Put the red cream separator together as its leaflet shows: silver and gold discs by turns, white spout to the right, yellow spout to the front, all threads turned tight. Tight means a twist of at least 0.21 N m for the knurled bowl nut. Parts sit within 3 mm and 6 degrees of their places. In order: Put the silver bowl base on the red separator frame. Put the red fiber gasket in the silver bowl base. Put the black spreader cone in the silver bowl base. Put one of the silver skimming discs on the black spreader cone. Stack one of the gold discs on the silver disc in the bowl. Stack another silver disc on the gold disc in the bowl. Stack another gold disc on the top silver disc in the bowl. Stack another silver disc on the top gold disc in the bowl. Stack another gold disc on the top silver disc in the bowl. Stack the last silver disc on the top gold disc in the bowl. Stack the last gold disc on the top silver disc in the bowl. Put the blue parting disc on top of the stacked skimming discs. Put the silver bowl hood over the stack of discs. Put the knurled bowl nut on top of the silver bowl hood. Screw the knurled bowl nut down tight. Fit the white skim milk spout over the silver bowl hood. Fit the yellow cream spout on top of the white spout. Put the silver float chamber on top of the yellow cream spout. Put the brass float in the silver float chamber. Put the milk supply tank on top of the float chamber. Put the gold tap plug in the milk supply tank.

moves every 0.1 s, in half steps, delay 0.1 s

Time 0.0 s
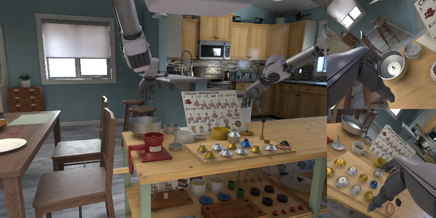C510 R602546512500600500471500596096t515488623i526605624m505606625r484606622l460602603e647459428 L479546566500600500529500404096t515512623i526395624m505394625r484394622l460398603e474487461

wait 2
Rr501490501l500498501
Rr504458494l505476507
Rr505437467l511447495
Rr504448447l512439467
Rr501476456l507460453
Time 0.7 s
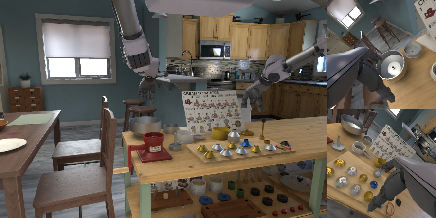C510 R602546512500600500471500596096t515488623i526605624m505606625r488564615l466576610e647459428 L479546566500600500529500404096t515512623i526395624m505394625r484394622l460398603e474487461

Rr500495478l502488465
Rr500499493l499501484
Rr500500495l500501494
R500504504t500503501i500497501m500496500
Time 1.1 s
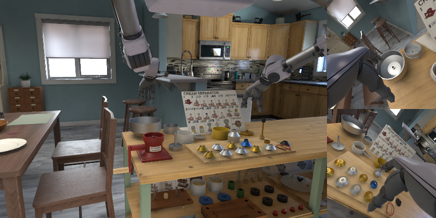C510 R602546512500600500471500596096t515488623i526605624m505606625r489539570l473537563e647459427 L479546566500600500529500404096t515512623i526395624m505394625r484394622l460398603e474487461

R498508512t500507501i499493501m500493500l500500498
R492522531t500510501i499490501m500490500
R485542554t500511501i499490500m500489500
R477560573t500511500i499490500m500489500
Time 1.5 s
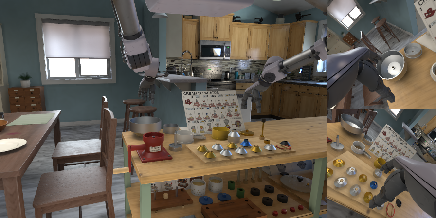C510 R602548515500600500471500596090t515494624i525598626m505600625r489540566l473538560e643467426 L479546566500600500529500404096t515512623i526395624m505394625r484394622l460398603e474487461

R472570580t500511500i499490500m500489500
R474576582t500511500i499489500m500489500
R477578575t500511500i499490500m500489500
R481570561t500511500i499490500m500489500
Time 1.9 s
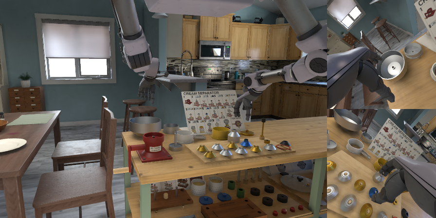C510 R597562531499600500471500596063t515508624i524585626m505586625r489540566l473538560e621493431 L479546566500600500529500404096t515512623i526395624m505394625r484394622l460398603e474487461

R487556540t500510500i499490500m500489500
R496536519t500508500i500495500m500495500
Rt500502500i500496500m500496500
Rt500499500m500499500
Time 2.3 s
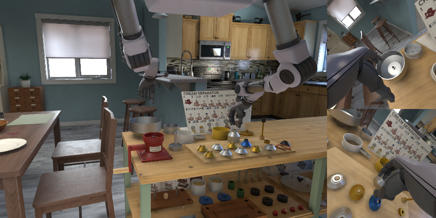C510 R594573540499600500471500596039t515520625i523574626m505573625r489540566l473538560e607501440 L479546566500600500529500404096t515512623i526395624m505394625r484394622l460398603e474487461

R502500500t500506499i500494499m500495499r500500499l500500499
Rt500502500i500499500m500499500l500500499
R500500500t500505499i500497499m500498499 B499500503
Rt500499500i500502500m500502500l500500501 B496499511
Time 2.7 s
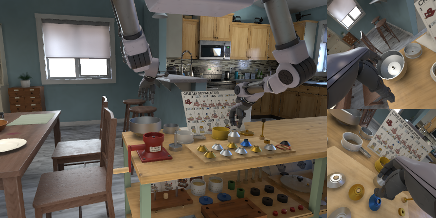C510 R594574540500600500471500596032t515523624i522569625m505570625r489540566l473538559e607501440 L479546566500600500529500404096t515512623i526395624m505394625r484394622l460398603e474487461

Rr500500501l500500501 B492497523
B488495536
B485493547
B482492557
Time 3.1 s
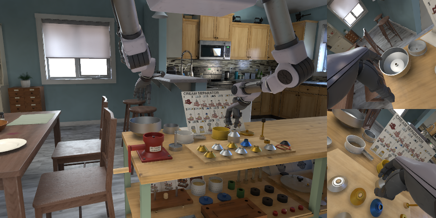C510 R588574542500600500466500594034t515523624i523571625m505571625r489540566l473538560e607501443 L472546561500600500534500406096t515512623i526395624m505394625r484394622l460398603e473487456

B479491566
B476490573
B475489577
B474489580
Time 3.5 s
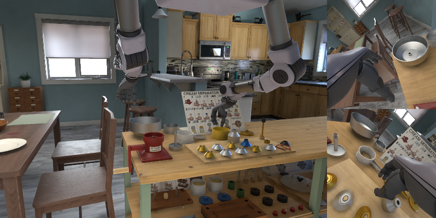C510 R569574546500600500449500586034t515523624i523571625m505572625r489540566l473538560e606501452 L451546543500600500551500414096t515512623i526395624m505394625r484394622l460398603e471487440

B474488582
B473488583
B474488580
B475489576
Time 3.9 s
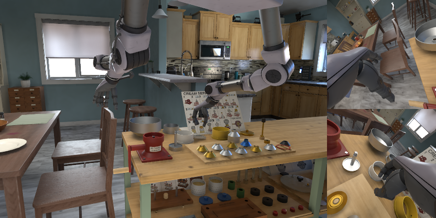C510 R544574545500600500431500572034t515523624i523571625m505572625r489540566l473538560e602501462 L431546515500600500569500428096t515512623i526395624m505394625r484394622l460398603e474487420

B477490571
B480492562
B483493553
B486494544
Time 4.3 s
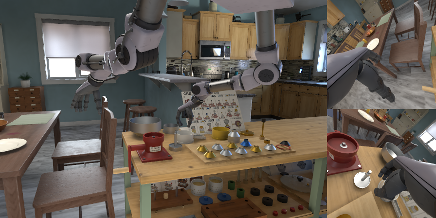C510 R524574540500600500417500556034t515523624i523571625m505572625r489540566l473538560e597501470 L418546487500600500583500444096t515512623i526395624m505394625r484394622l460398603e480487403

B490496532
B494497521
hold
hold
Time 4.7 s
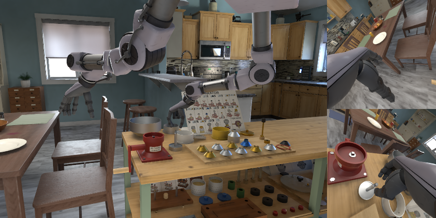C510 R514574536500600500412500548034t515523624i523571625m505572625r489540566l473538560e593501474 L414546474500600500588500452096t515512623i526395624m505394625r484394622l460398603e484487395

hold
hold
hold
R502510502
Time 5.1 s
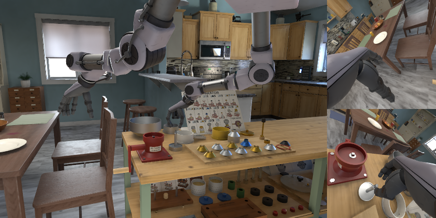C510 R513574536500600500412500547034t515523624i523571625m505572625r489540566l473538560e593501474 L414546473500600500588500453096t515512623i526395624m505394625r484394622l460398603e484487395

R502524504
R500542502
R500554500
R500558498
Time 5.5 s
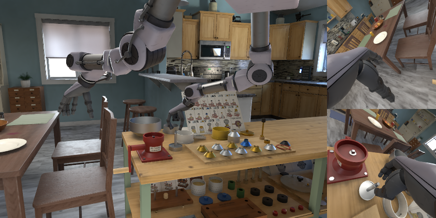C510 R514578536500600500412500547034t515523624i523571625m505572625r489540566l473538560e591502474 L414546473500600500588500453096t515512623i526395624m505394625r484394622l460398603e484487395

R500550500
R498530500
hold
hold
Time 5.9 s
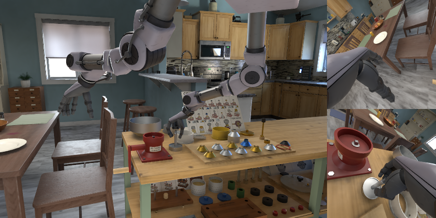C510 R514588536500600500412500547034t515523624i523571625m505572625r489540566l473538560e585504473 L414546473500600500588500453096t515512623i526395624m505394625r484394622l460398603e484487395

R502500500t500501500i500499500m500499500
Rt500504500i500496500m500496500
hold
Rt500504500i500496500m500496500
Rt500503500i500496500m500496500
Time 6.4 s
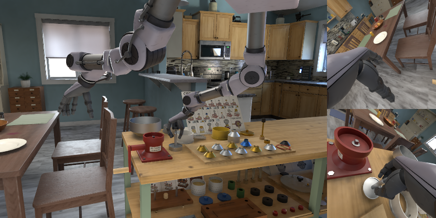C510 R514588536500600500412500547028t515526624i522568625m505569625r489540566l473538560e585504473 L414546473500600500588500453096t515512623i526395624m505394625r484394622l460398603e484487395

Rt500503500i500496500m500496500
Rt500503500i500495500m500496500
Rt500504500i500495500m500496500
Ri500495500m500496500
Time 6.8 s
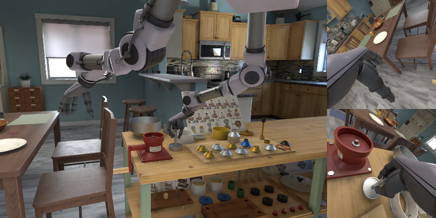C510 R514588536500600500412500547020t515529624i522564625m505564625r489540566l473538560e585504473 L414546473500600500588500453096t515512623i526395624m505394625r484394622l460398603e484487395

Rt500503500i500495500m500496500
Rt500504500i500495500m500496500
Ri500495500m500496500
Rt500504500i500499500m500496500
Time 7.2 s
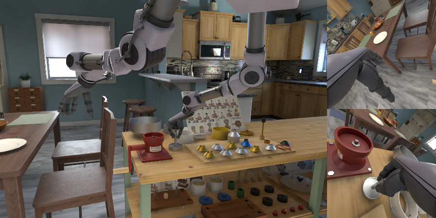C510 R514588536500600500412500547011t515533624i521558626m505559625r489540566l473538560e585504473 L414546473500600500588500453096t515512623i526395624m505394625r484394622l460398603e484487395

Rt500499500m500495500
Rt500509497i500494498m500497498r500500499l500500499
Rt501517494i499489496m500494496r500500497l500500497
Rt502519493m500494496
Rm500493497r500500497
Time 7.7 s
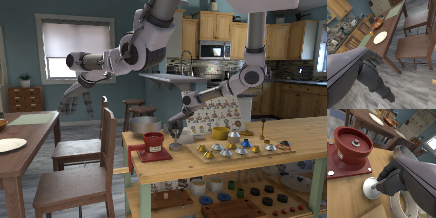C510 R514588536500600500412500547006t515535624i521555625m505557625r489540565l473538558e585504473 L414546473500600500588500453096t515512623i526395624m505394625r484394622l460398603e484487395

Rr500500497l500500498
Rr500500497l500500498
Rt502516494m500492496r500500497l500500498
Rr500500497l500500498
hold
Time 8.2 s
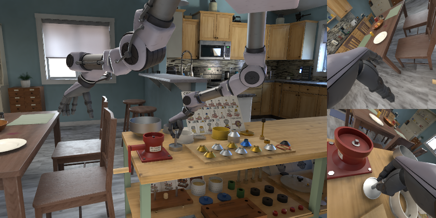C510 R514588536500600500412500547005t515536624i521555625m505557625r489540561l473538555e585504473 L414546473500600500588500453096t515512623i526395624m505394625r484394622l460398603e484487395

Rr500501497l500501498
R498498502
hold
Rr500501499l500501498
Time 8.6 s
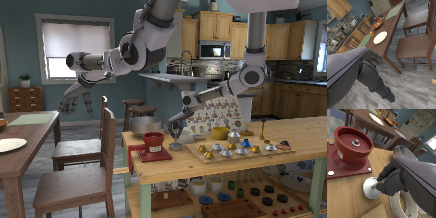C510 R514588536500600500412500547005t515536624i521555625m505557625r488541557l473538553e585504473 L414546473500600500588500453096t515512623i526395624m505394625r484394622l460398603e484487395

R500500502
hold
R500488500r500502499l500501499
R500470500
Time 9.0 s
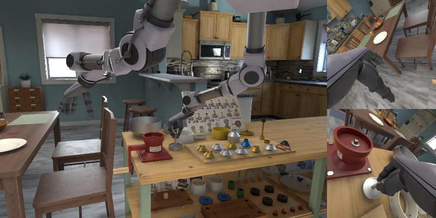C510 R514588536500600500412500547005t515536624i521555625m505557625r488542556l472539551e584504473 L414546473500600500588500453096t515512623i526395624m505394625r484394622l460398603e484487395

R496444497
R487416492500504500500t502517494i499490496
R473396479500508500500t503520493i499489496m500491496
R458384469500510500500t503522491i499488495m500489495
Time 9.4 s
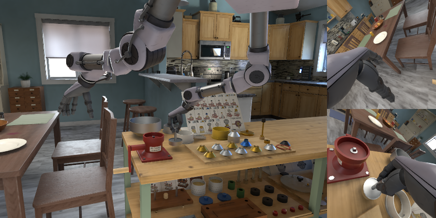C510 R513581536500600500412500548005t515536624i521555625m505557625r488543555l472540550e590503473 L414546473500600500588500453096t515512623i526395624m505394625r484394622l460398603e484487395

R444388459500514500500t503523491i499487495
R431400448500518500500m500488494
R419432436498520500500
R408476427498524500500
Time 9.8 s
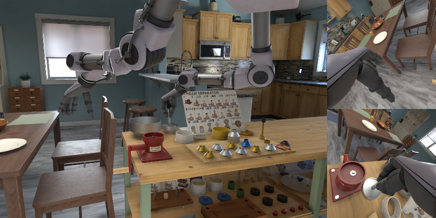C510 R502556528500600501418499557005t515536624i521555625m505557625r488543555l472540550e589505468 L414546473500600500588500453096t515512623i526395624m505394625r484394622l460398603e484487395

R417516436500522498500
R442538453500514498500
R471536477500506500500
R491520493
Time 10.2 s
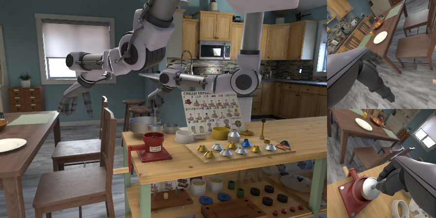C510 R486556515500600500426500568005t515536624i521555625m505557625r488543555l472540550e569510451 L414546472500600500588500453096t515512623i526395624m505394625r484394622l460398603e484487395

hold
R498498500
hold
R500502500502500502500
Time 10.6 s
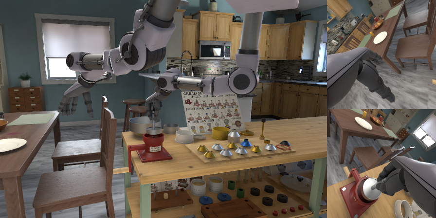C510 R485559514500600500427500568005t515536624i521555625m505557625r488543555l472540550e568510449 L414546473500600500588500453096t515512623i526395624m505394625r484394622l460398603e484487395

R500506498504500503500
R502514498504500503500
R500524498
R500524500502500502500
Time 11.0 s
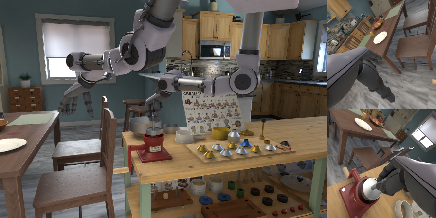C510 R485560514498600502427497568005t515536624i521555625m505557625r488543555l472540550e568510448 L414546473500600500588500453096t515512623i526395624m505394625r484394622l460398603e484487395

R500512500
hold
hold
hold
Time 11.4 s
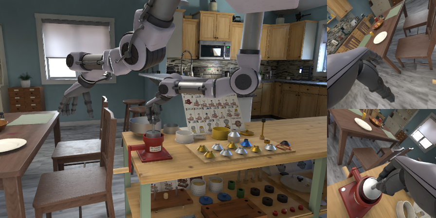C510 R485563514497600503427496568005t515536624i521555625m505557625r488543555l472540550e569510447 L414546473500600500588500453096t515512623i526395624m505394625r484394622l460398603e484487395

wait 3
R500502500
hold
R500504498500506500500
R502504498500514500500
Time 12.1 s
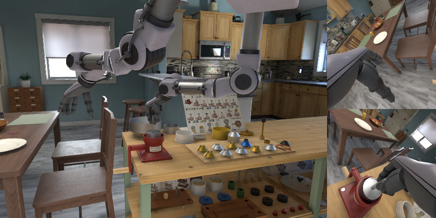C510 R485563514497600503427496569005t515536624i521555625m505557625r488543555l472540550e569510447 L414546473500600500588500453096t515512623i526395624m505394625r484394622l460398603e484487395

R502504498500522500500
R502506500500524498500
R500506500500524498500
R500504498500524500500
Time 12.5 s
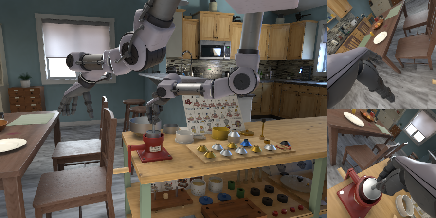C510 R485563514498600503438496578005t515536624i521555625m505557625r488543555l472540550e567510445 L414546473500600500588500453096t515512623i526395624m505394625r484394622l460398603e484487395

R500504498500526500500
R500506498500526500500
R500506500500522500500
R502504498500516500500
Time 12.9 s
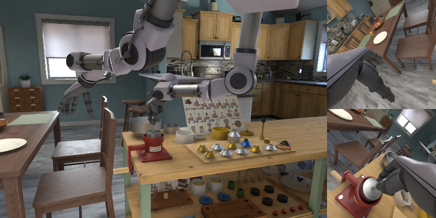C510 R485564514498600504453496588004t515536624i521555625m505557625r488543555l472540550e563510443 L414546473500600500588500453096t515512623i526395624m505394625r484394622l460398603e484487395

R502504498500510498500
R502504498500508498500
R502504500500508500500
R502504500500508500500
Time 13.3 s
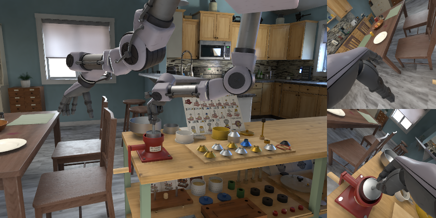C510 R485564514499600504460496591005t515536624i521555625m505557625r488543555l472540550e561510442 L414546473500600500588500453096t515512623i526395624m505394625r484394622l460398603e484487395

R500506500500508500500
R500506498500508500500t505523491m500488493
R502504498498508500500
R502504498498510498500
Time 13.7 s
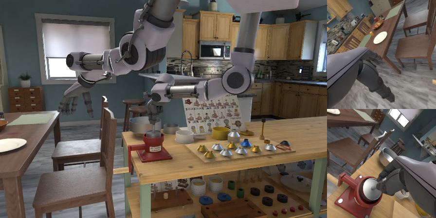C510 R485564514498600504465496593004t515536624i521555625m505557625r488543555l472540550e560509442 L414546473500600500588500453096t515512623i526395624m505394625r484394622l460398603e484487395

R500504500500510498500
R500504500500508500500
R502504500500508500500
R502506500500508500500
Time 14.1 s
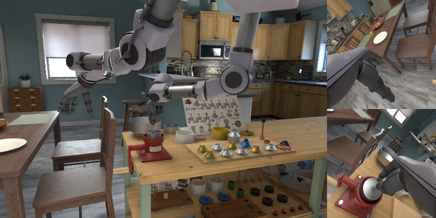C510 R485564514499600504470496595004t515536624i521555625m505556624r488543555l472540550e559509442 L414546473500600500588500453096t515512623i526395624m505394625r484394622l460398603e484487395

R502506498500508500500
R502504498500508500500
R502504498500508498500
R500506500500508498500
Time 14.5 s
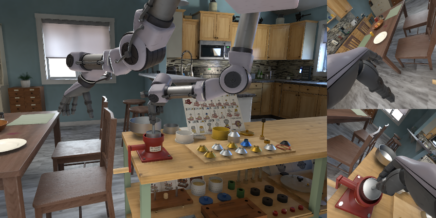C510 R485564514499600504475496597004t515536624i521555625m505556624r488543555l472540550e558509441 L414546473500600500588500453096t515512623i526395624m505394625r484394622l460398603e484487395

R500506500500512500500
R502504498500518500500
R502504498500520500500
R502504500500516500500
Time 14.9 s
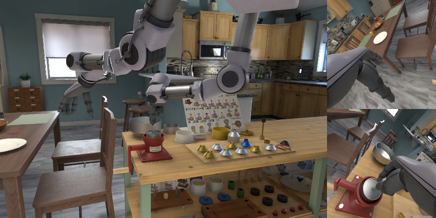C510 R485564514499600504485496599004t516536624i521555625m505556624r488543555l472540550e556509441 L414546473500600500588500453096t515512623i526395624m505394625r484394622l460398603e484487395

R502504500500512498500
R502506500500508498500
R500506500500508500500
R502504500500508500500
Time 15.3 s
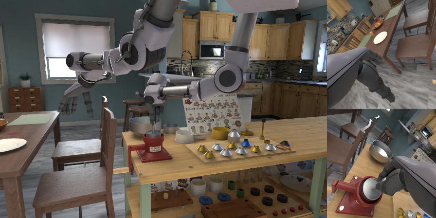C510 R485564515500600504493496600004t516536624i521555625m505556624r488543555l472540550e554508441 L414546473500600500588500453096t515512623i526395624m505394625r484394622l460398603e484487395

R502504498500512500500
R502504498500518500500
R500504498500522500500
R500504500498524498500
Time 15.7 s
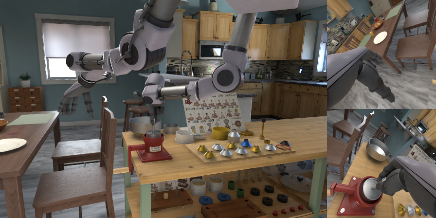C510 R485564515500600504503496600004t516536624i521555625m505556624r488543555l472540550e552508442 L414546473500600500588500453096t515512623i526395624m505394625r484394622l460398603e484487395

R500504500500522498500
R502504500500516500500t502523491
R502504498500510500500
R502506500500508500500
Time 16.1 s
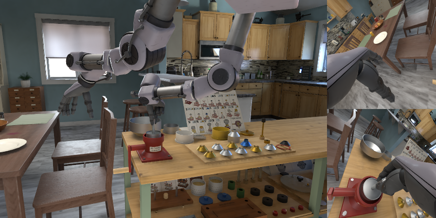C510 R485564515500600504517496599004t516537624i521555625m505556624r488543555l472540550e548507443 L414546473500600500588500453096t515512623i526395624m505394625r484394622l460398603e484487395

R500504500500508498500
R502504500500508498500
R502504500500512500500
R502506500500518500500
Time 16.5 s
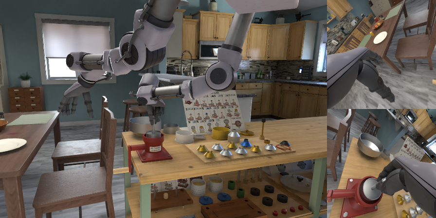C510 R485564515501600504521496598004t516537624i521555625m505556624r488543555l472540550e547507443 L414546473500600500588500453096t515512623i526395624m505394625r484394622l460398603e484487395

R498502500500522500500
R498498502500524500500
R500500502500526500500
R500504502500524500500
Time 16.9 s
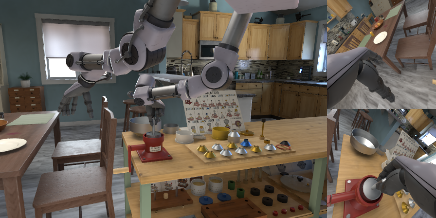C510 R485565515501600504535496594004t516536624i521555625m505556624r488543555l472540550e543506445 L414546473500600500588500453096t515512623i526395624m505394625r484394622l460398603e484487395

R500506502500524500500
R500506502500524500500
R500506502500524500500
R500506502500524498500
